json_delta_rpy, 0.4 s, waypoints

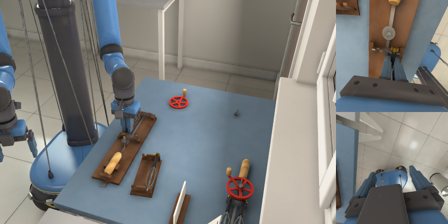R 588 -112 859, 0 0 -100, 0 -100 0, 94. L 458 249 801, 0 0 -100, -49 -87 0, 11. Camera 1436 212 1631, -77 15 -61, 19 98 0

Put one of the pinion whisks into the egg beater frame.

{"right": {"position": {"x": 0.4, "y": -0.1, "z": 0.4}}, "left": {"position": {"x": 0.0, "y": -0.1, "z": -1.9}, "rotation": {"roll": -0.5, "pitch": 0.1, "yaw": 0.0}, "grip": 0.27}}
